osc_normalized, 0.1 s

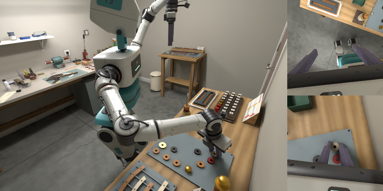R 587 -310 18, 27 26 -93, 69 -73 0, 29. L 337 160 439, 0 0 -100, 0 -100 0, 128. Base. Camera 389 -832 604, -22 85 -49, 97 22 -5

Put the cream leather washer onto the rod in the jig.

[-0.010, 0.019, 0.088, -0.001, 0.000, 0.005, 0.99, 0.000, 0.000, 0.000, 0.000, 0.000, 0.000, -1.00, 0.000, 0.000, 0.000]
